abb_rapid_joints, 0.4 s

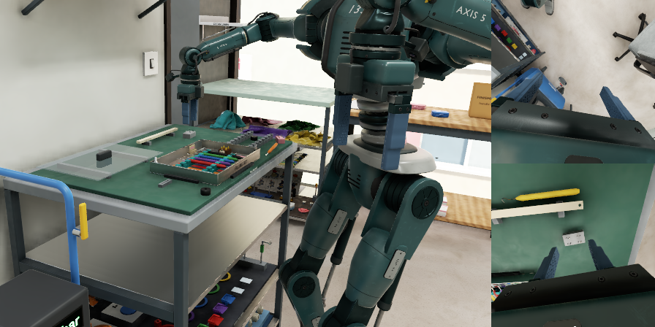R joints 86 87 -106 95 -92 70 44, 369 -516 917, 0 0 -100, -59 -81 0, 57. L joints 18 86 -4 105 90 -105 16, 360 478 1089, 0 0 -100, 0 100 0, 110. Torso joints 459. Base. Camera 725 993 1251, -34 -89 -30, -94 34 4
T_ROB_R: MoveAbsJ [86.0,87.0,-105.6,94.9,-91.8,70.3,44.3], vmax, fine, tool0;
T_ROB_R: g_MoveTo 56.7;
T_ROB_L: MoveAbsJ [18.2,86.3,-3.7,105.1,90.4,-104.9,15.9], vmax, fine, tool0;
T_ROB_L: g_MoveTo 110.0;
Set_torso [458.7];
Set_base [0.0,0.0,0.0];

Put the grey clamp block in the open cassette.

T_ROB_R: MoveAbsJ [84.3,85.7,-106.5,93.1,-92.1,67.9,45.5], vmax, fine, tool0;
Set_base [-0.1,0.0,0.0];
